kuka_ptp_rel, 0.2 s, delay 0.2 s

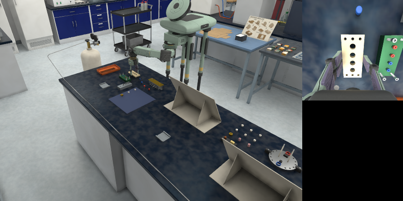R joints -44 107 84 125 73 85 10, 586 -138 40, 0 0 -100, 100 -2 0, 55. Torso joints 609. Base. Camera 1719 1460 1027, -54 -63 -56, -76 65 0

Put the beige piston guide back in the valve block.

PTP_REL {A1 -7.67, A2 -0.09, A3 -4.47, A4 1.46, A5 -2.52, A6 2.87, A7 4.96}
GRIP(45.9)
